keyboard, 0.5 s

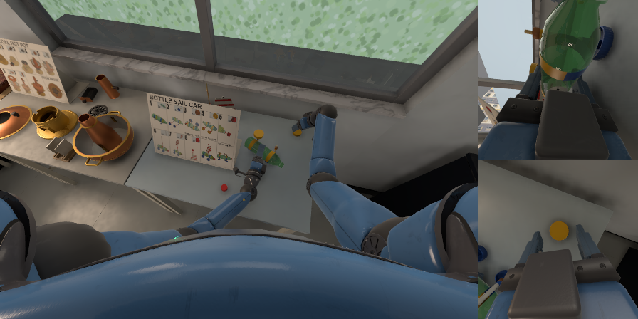R 323 741 595, -12 90 42, 96 0 27, 68. L 106 742 451, 30 4 95, -3 100 -4, 61. Base. Camera 803, 0 88 48, 100 0 0

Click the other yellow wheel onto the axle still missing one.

R> a3 f37 w8 L> x3
